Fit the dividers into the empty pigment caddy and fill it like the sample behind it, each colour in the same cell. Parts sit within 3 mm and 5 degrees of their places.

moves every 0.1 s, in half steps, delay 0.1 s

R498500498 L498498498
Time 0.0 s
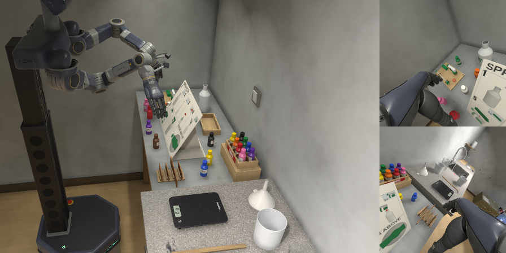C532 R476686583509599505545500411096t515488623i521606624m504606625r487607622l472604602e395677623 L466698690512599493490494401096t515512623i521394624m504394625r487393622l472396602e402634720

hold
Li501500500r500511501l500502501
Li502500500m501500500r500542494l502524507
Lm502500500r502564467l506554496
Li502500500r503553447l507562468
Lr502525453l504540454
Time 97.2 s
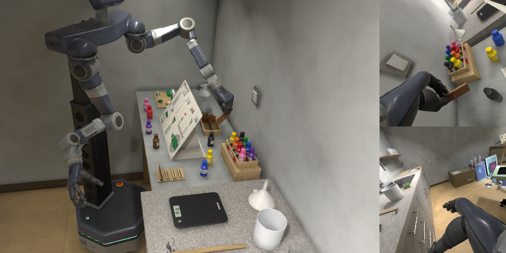C532 R420729483573564475468500405096t515488623i521606624m504606625r487607622l472604602e416713592 L563716637524597505439511578000t516460625i524445626m506445626r490458557l478459552e502626713

L494526578506518508500e474552571
L492526570505518509500e468578576
L486528571503522514500
L482530573501528518500
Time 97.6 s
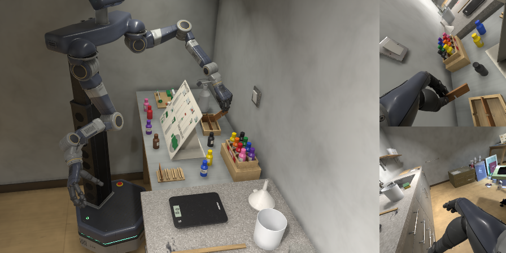C532 R420729483573564476468500405096t515488623i521606624m504606625r487607622l472604602e416713592 L562722655519598507449504586000t516460625i524445626m506445626r490458557l478459552e497636728

L478528560495530521500
L474526544492530523500
L474526532492530523500
L473528526491528521500
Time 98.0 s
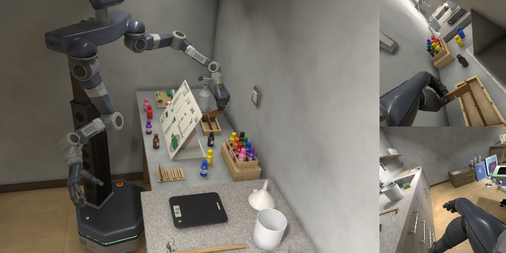C532 R420729483573564475468500405096t515488623i521606624m504606625r487607622l472604602e416713592 L557728668505600502467500594000t516460625i524445626m506445626r490458557l478459552e489654737

L476530519492524518500
L482532517494518514500e509522479
L488530511
L496526505501504502500
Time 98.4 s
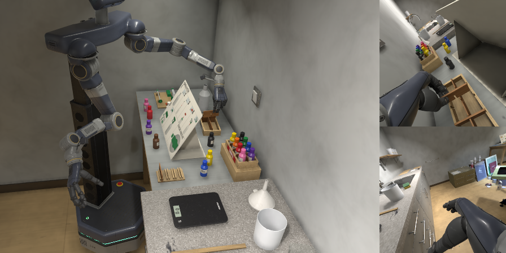C532 R420729483573564475468500405096t515488623i521606624m504606625r487607622l472604602e416713592 L552735673491600495484503599000t516460625i524445626m506445626r490458557l478459552e490662733

L498518501
L497508499
L497502499
L498502501
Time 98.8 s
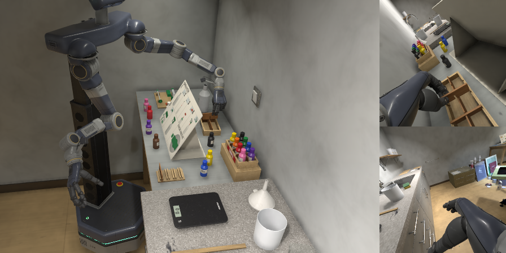C532 R420729483573564475468500405096t515488623i521606624m504606625r487607622l472604602e416714592 L552739673490599496486503599000t516460625i524445626m506445626r490458557l478459552e490665732

hold
hold
L497498499
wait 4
L497498499t501491497
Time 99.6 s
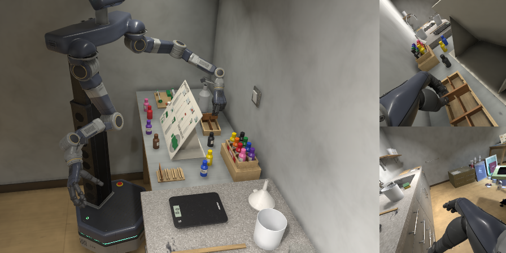C532 R420729483573564475468500405096t515488623i521606624m504606625r487607622l472604602e416714592 L552740673490599496486503599000t516460625i524445626m506445626r490458557l478459552e490665732

L496498497
hold
hold
L497498499498500501500
L496500497495500503500
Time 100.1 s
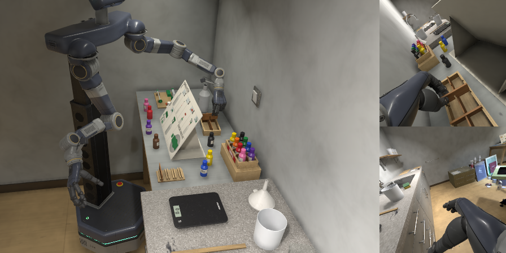C532 R420729483573564475468500405096t515488623i521606624m504606625r487607622l472604602e416714592 L551740673490599496486503599000t516460625i524445626m506445626r490458557l478459552e490665732

L498500496495500503500
L499500498496502502500
L498504501497502499500
L496510502500500496500
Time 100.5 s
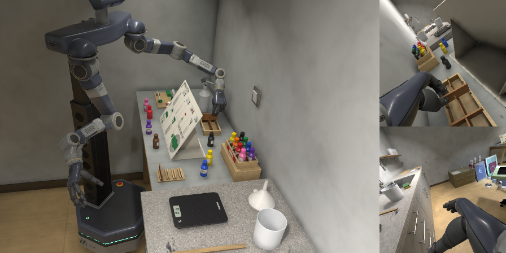C532 R420729483573564475468500405096t515488623i521606624m504606625r487607622l472604602e416714592 L551740672488599493487506599000t516460625i524445626m506445626r490458557l478459552e490666731

L496514502
L496514500
L495510498
L495506498
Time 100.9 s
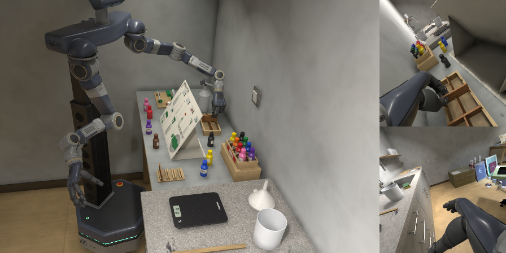C532 R420729483573564475468500405096t515488623i521606624m504606625r487607622l472604602e416714592 L551743672490599493487506599000t516460625i524445626m506445626r490458557l478459552e490668731

L496506500
L497508499499500503500
L499508498498500505500
L500506500499500507500
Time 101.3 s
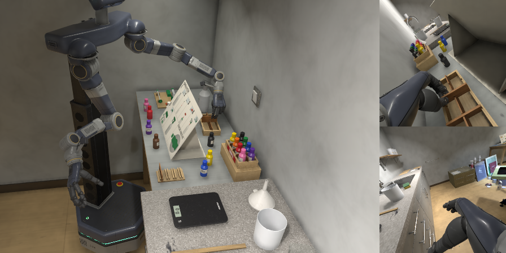C532 R420729483573564475468500405096t515488623i521606624m504606625r487607622l472604602e416714592 L551745672489599492486506599000t515460625i524446626m506445626r490458557l478459552e490669730

L500504500
hold
L497500499
L497500499500500500500
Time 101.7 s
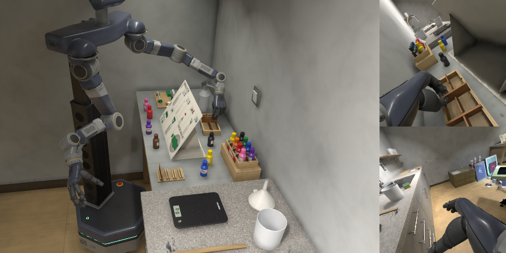C532 R420729483573564475468500405096t515488623i521606624m504606625r487607622l472604602e416714592 L552746672486599492486506599000t515460625i524446626m506445626r490458557l478459552e491670727

hold
hold
L498498501499500498500
L499496503
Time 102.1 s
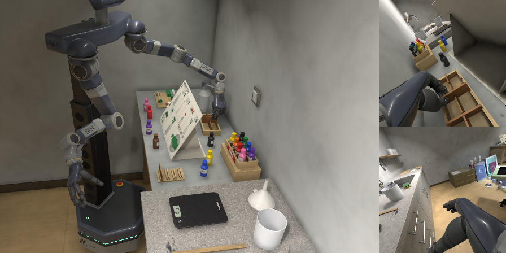C532 R420729483573564475468500405096t515488623i521606624m504606625r487607622l472604602e416714592 L552746672486599492486506599000t515460625i524445626m506445626r490458557l478459552e491670727

L498496501498500496500
L497498499500500496500
L496500500500500496500
L496500502500500496500
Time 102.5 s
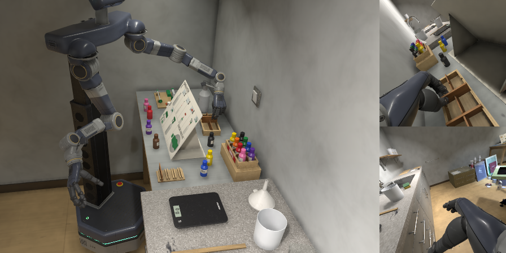C532 R420729483573564475468500405096t515488623i521606624m504606625r487607622l472604602e416714592 L552746672488599491486507599000t515460625i524445626m506445626r490458557l478459552e490670728

L496498500500498496500
L495498498500500496500e498492505
L496500500500500496500e500492504
L497500499503500496500e499498503
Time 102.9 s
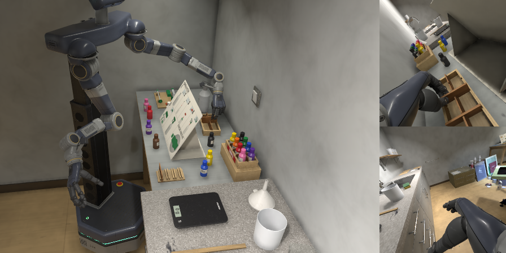C532 R420729483573564475468500405096t515488623i521606624m504606625r487607622l472604602e416713592 L551746672491599491486508599000t515460625i524445626m506445626r490458557l478459552e489670730

hold
hold
L498498501
hold
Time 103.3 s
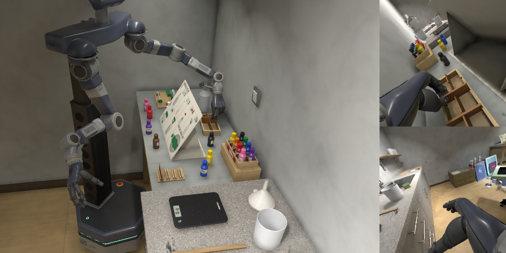C532 R420729483573564475468500405096t515488623i521606624m504606625r487607622l472604602e416714592 L551746672492599492486507599000t515460625i524445626m506445626r490458557l478459552e489670730

hold
hold
L498502501
L498510501
L497516499
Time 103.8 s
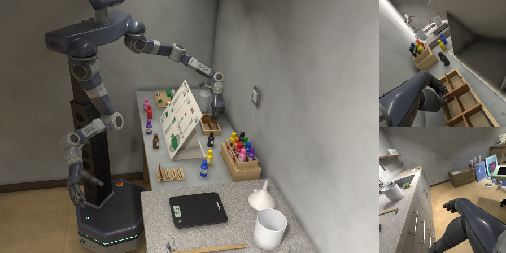C532 R420729483573564475468500405096t515488623i521606624m504606625r487607622l472604602e416714592 L551746673492599492486507599000t515460625i524445626m506445626r490458557l478459552e489670730

L497518499
L498518501
L498516501
L497512499t501493498i499504498m500503498
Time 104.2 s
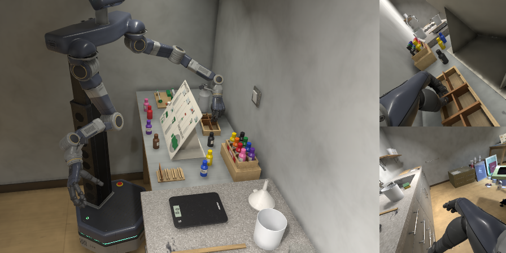C532 R420729483573564475468500405096t515488623i521606624m504606625r487607622l472604602e416714592 L551751673492599492486507599000t515460625i524445626m506445626r490458557l478459552e489672729

L497506499t500498499i500501499m500501499
Lt500501500i500499500m500499500
Lt500502500i500498500m500498500
Lt500503500i500496500m500496500
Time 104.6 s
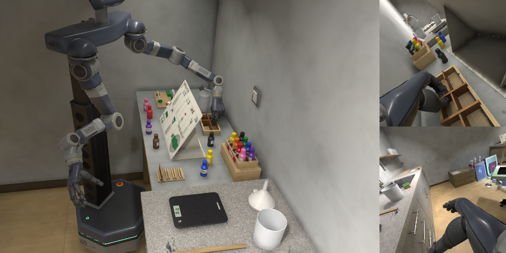C532 R420729483573564475468500405096t515488623i521606624m504606625r487607622l472604602e416714592 L551752673492599492486507599001t515461625i524445626m507445625r490458557l478459552e489673728

Lt500504500i500495500m500495500
Lt500506500i500494500m500495500r500500502l500502502
Li500496500r501503504l501502503
Li500499500r500502506l501501505
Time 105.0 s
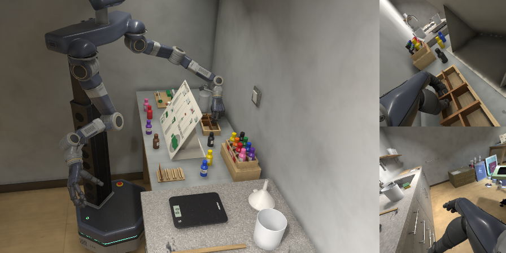C532 R420729483573564475468500405096t515488623i521606624m504606625r487607622l472604602e416714592 L551752673492599492486507599012t515466625i524439626m507439626r490458558l478460553e489673728

Lr500501505l501500504
Lr500500504l500500503
Ll500500502
Lr500500502l500500502
hold
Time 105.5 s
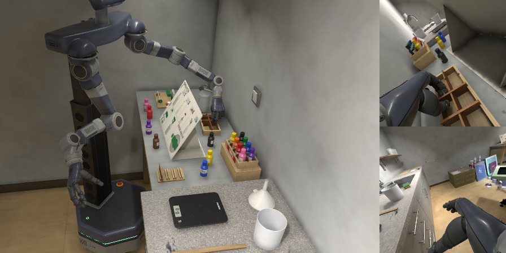C532 R420729483573564475468500405096t515488623i521606624m504606625r487607622l472604602e416714592 L551752673492599492486507599015t515468625i524439626m507438625r490460565l479461559e489673728

Lt500499500
L498496501
L497480499
L499462498500498500500t500500499
L507450487502492495500e501466520
L515448474503486489500
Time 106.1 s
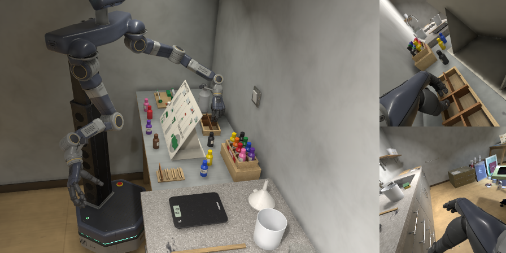C532 R420729483573564475468500405096t515488623i521606624m504606625r487607622l472604602e416714592 L551749672492599492486507599014t515467625i524439626m507438625r490459566l479461560e489672729

L521448459508478485500t500501500
L528446451510474481500
L531446447509472479500
L530450445508470477500e529424487
